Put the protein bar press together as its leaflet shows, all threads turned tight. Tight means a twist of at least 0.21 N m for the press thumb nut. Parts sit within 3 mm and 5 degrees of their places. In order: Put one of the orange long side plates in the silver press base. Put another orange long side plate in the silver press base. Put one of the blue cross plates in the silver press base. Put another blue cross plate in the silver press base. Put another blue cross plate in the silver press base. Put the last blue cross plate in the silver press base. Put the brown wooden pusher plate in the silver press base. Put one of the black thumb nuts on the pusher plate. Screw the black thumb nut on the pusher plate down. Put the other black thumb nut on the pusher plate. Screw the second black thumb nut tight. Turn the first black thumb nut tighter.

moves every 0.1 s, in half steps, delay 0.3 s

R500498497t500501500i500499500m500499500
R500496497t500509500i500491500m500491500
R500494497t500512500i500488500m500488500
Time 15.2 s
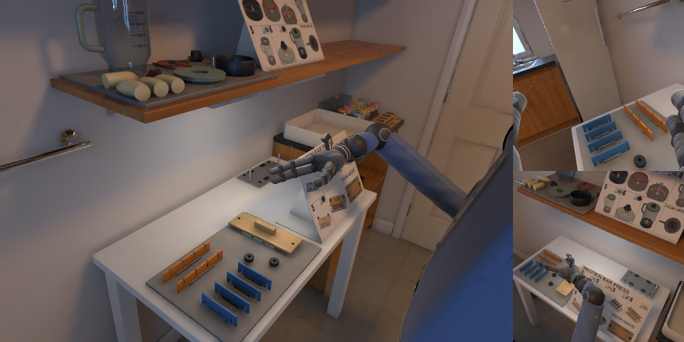C527 R534606460423514438444533576152t500408677i515590678m485590678e690646483

Rt500511499i500489499m500489499
Rt500508499i500490499m500490499
Rt500507500i500489500m500489500
Rt500506500i500488500m500488500
Rt500506500i500488500m500488500
Rt500507500i500488500m500488500
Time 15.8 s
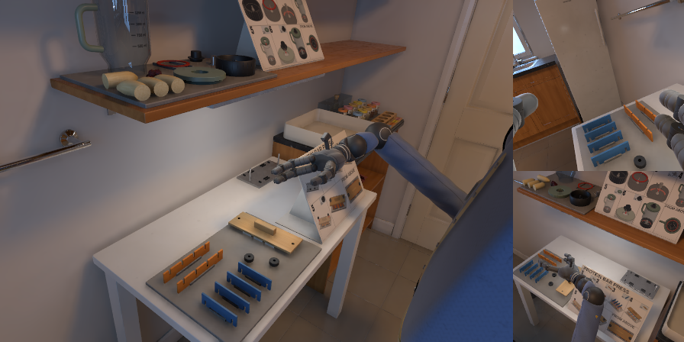C527 R534606460423514438444533576128t500423676i515574678m485574678e690646483

R501496496t500508500i500488500m500488500
Rt500508500i500488500m500488500
R499496494t500509500i500488500m500488500
Rt500509500i500488500m500488500
R501496496t500510500i500488500m500488500
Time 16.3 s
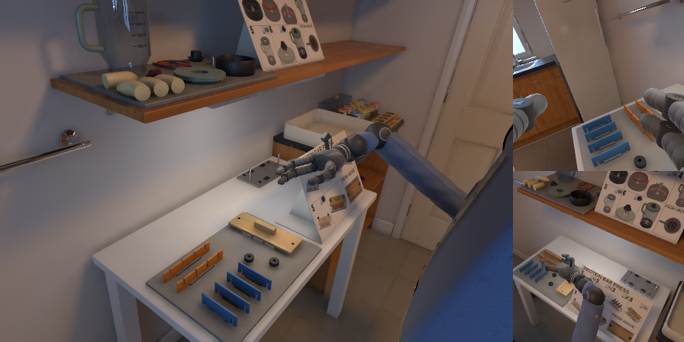C527 R534606459423514438444533576099t500434677i515556678m485556678e690646483

Rt500510500i500488500m500488500
Rt500510500i500488500m500488500
R500498497t500512500i500488500m500488500
Rt500512500i500490500m500490500 B497498507
Rt500512500i500495500m500495500 B492496522
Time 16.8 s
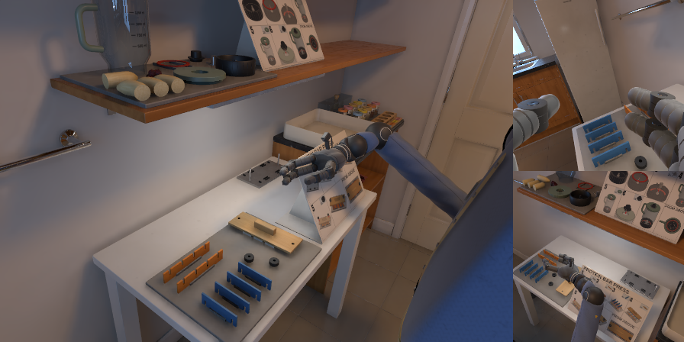C527 R534605459423514438444533576067t500448677i515538678m485538678e690646483

Rt500512500i500497500m500497500 B487492538
Rt500512500i500498500m500498500 B482489552
Rt500502499i500496499m500496499 B478486563
Rt500502500i500499500m500499500 B475484570
Rt500503500i500498500m500498500 B475484572
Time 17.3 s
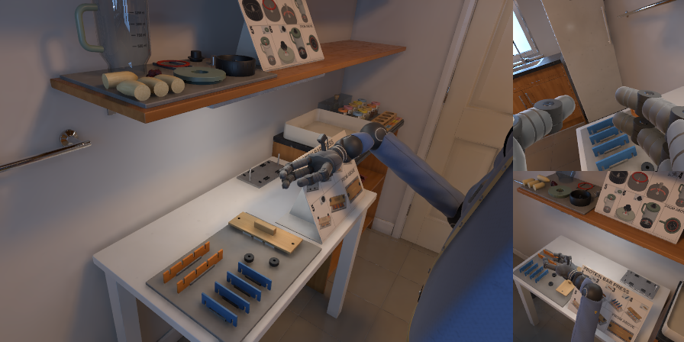C527 R530605451428514432438533572039t500466677i515527678m485527678e682646488

Rt500509498i500496499m500496499 B476485570
Rt500501500i500501500m500501500 B478486563
Rt500500501 B481488552
Rt500498501 B486492539
B492496522
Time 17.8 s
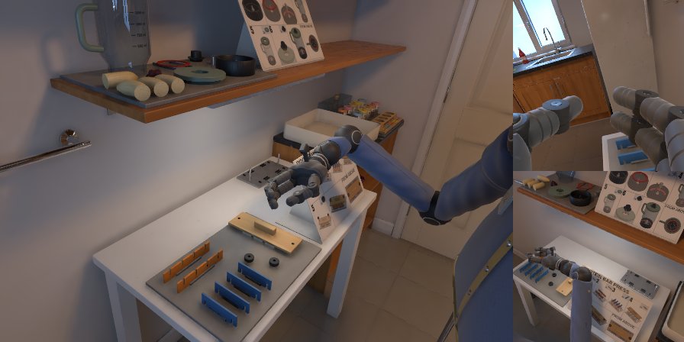C527 R521605424447514416423533554027t500474676i515523677m485523677e659646497

hold
hold
hold
hold
hold
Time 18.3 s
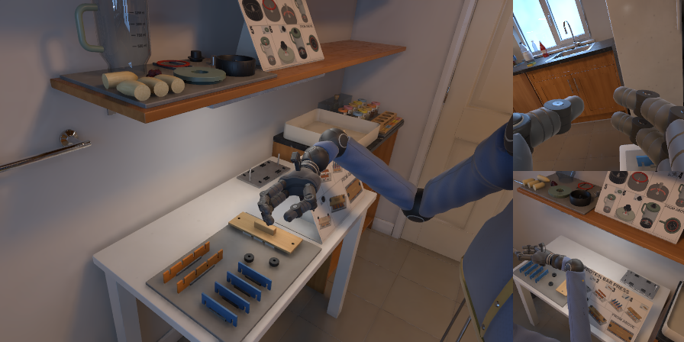C527 R519605413455514412418533547031t500472677i515526678m485526678e652646498

hold
R501498497
Re508492498
Re511486496
Re513482495
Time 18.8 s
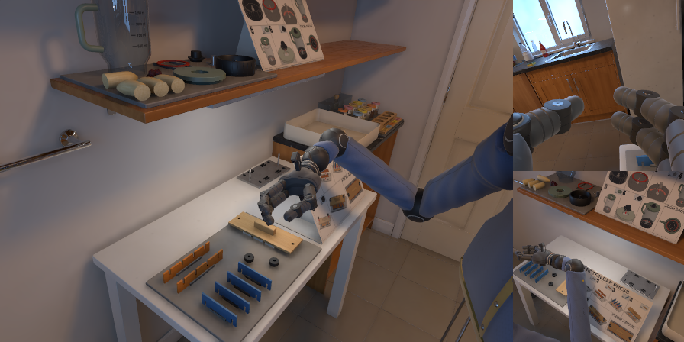C527 R519605413455514412418533547031t500472677i515526678m485526678e652646498

R501500497e513484495
R501500497e513480495
Re515476494
Re517474493
Re517472493
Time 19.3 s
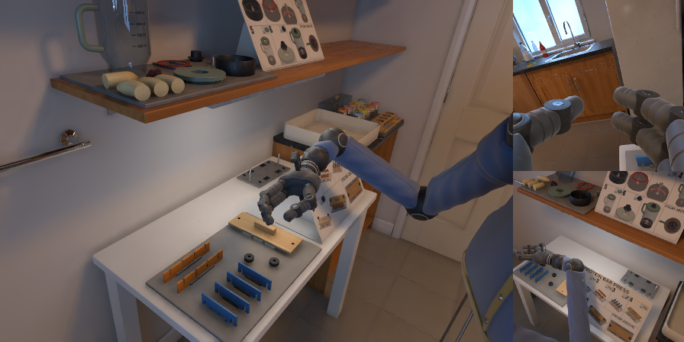C527 R519605413455514412418533547031t500472677i515526678m485526678e654642497

Re517468493
Re518466492
Re518464492
Re518464492
Re516462491
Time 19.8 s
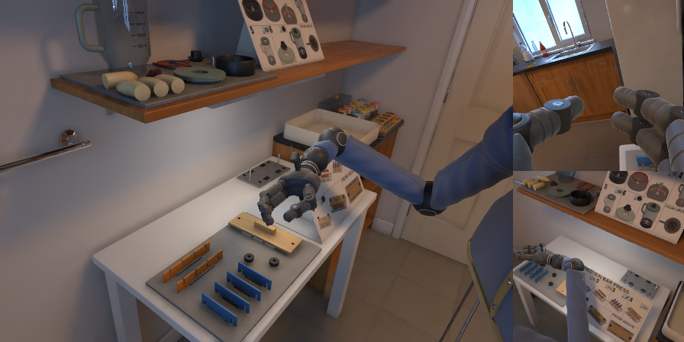C527 R519605413455514412418533547031t500472677i515526678m485526678e658635495

R501500497e516462491
Re514462492
Re514462492
Re512460493
Re512460493
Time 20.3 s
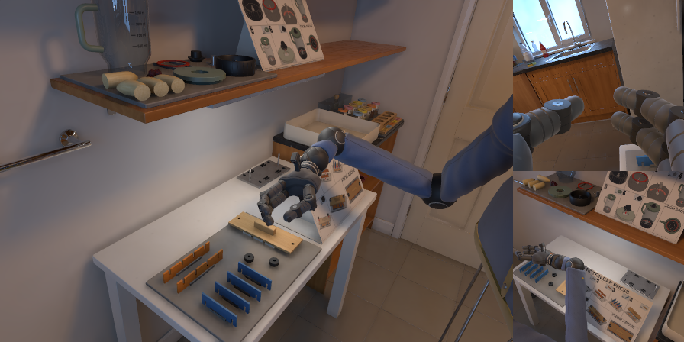C527 R519606413455514412418533547031t500472677i515526678m485526678e661625492

Re512460493
Re510460494
Re509460495
Re509460495
Re509460495
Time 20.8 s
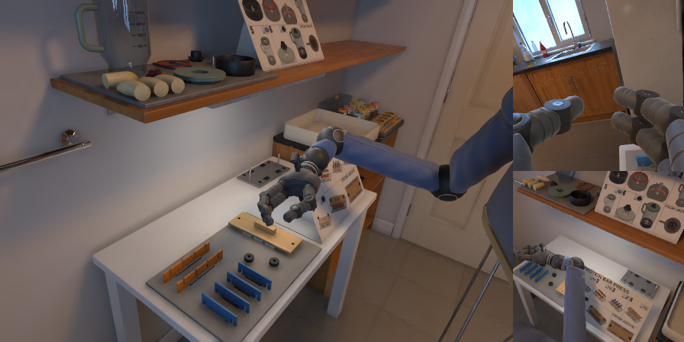C527 R519606413455514412418533547031t500472677i515526678m485526678e664616489

Re508460493
R501496497e506460494
Re506460494
Re504460495
Re504462495
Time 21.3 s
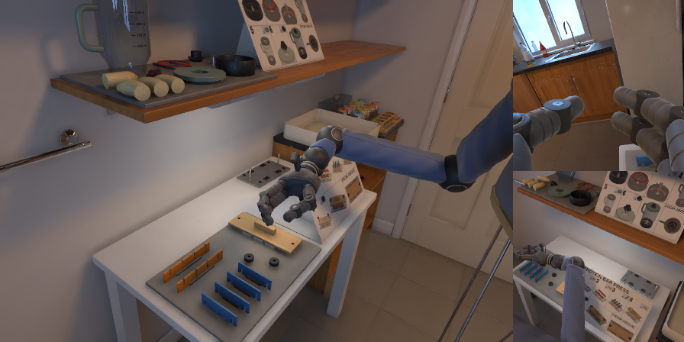C527 R519606413455514412418533547031t500472677i515526678m485526678e665608488

Re503468498
Re503474498
Re502478499
Re502480499
R502496499
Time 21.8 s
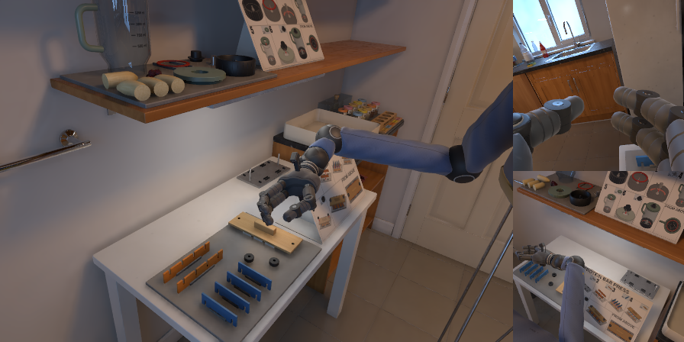C527 R519606413455514412418533547031t500472677i515526678m485526678e666597486

Re501488502
hold
hold
hold
hold
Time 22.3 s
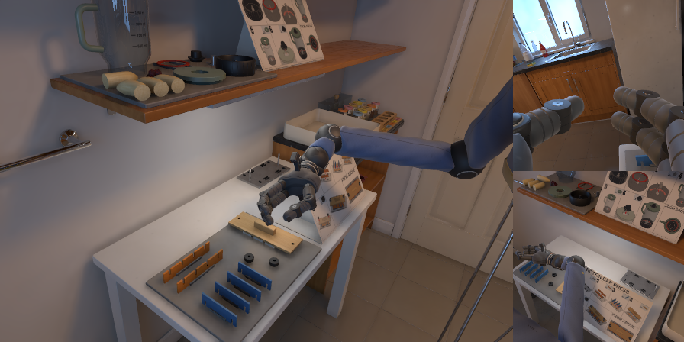C527 R519605413455514412418533547031t500472677i515526678m485526678e667594485

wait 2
R495498496501502502500
R486502496505504504500
R474506494508506507500e491498500
R460510495511508512500e487498501
R449514494516512516500e485502497
